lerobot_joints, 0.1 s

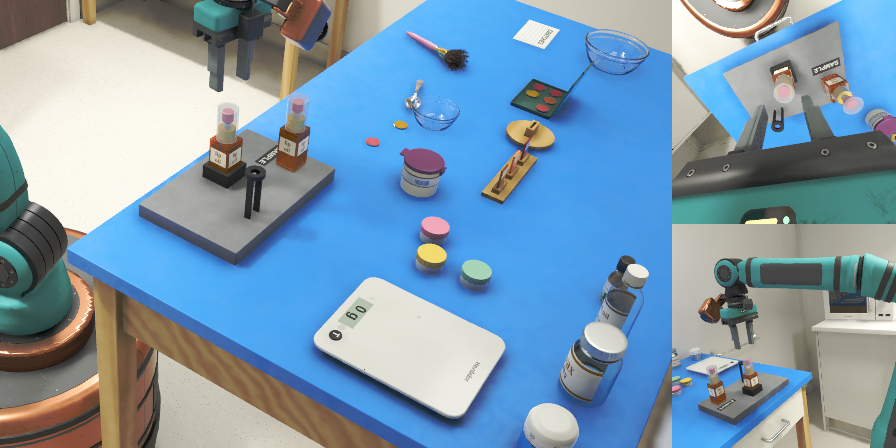R joints -19 -19 102 0 97 24, 429 125 205, 0 0 -100, 9 100 0, 45. Camera 1131 -773 845, -38 69 -62, 82 56 13
{"j1.pos": -18.8, "j2.pos": -19.2, "j3.pos": 102.0, "j4.pos": 0.0, "j5.pos": 96.8, "j6.pos": 24.0, "grip.pos": 41}

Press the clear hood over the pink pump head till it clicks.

{"j1.pos": -18.9, "j2.pos": -18.7, "j3.pos": 100.1, "j4.pos": 0.0, "j5.pos": 98.4, "j6.pos": 24.0, "grip.pos": 41}
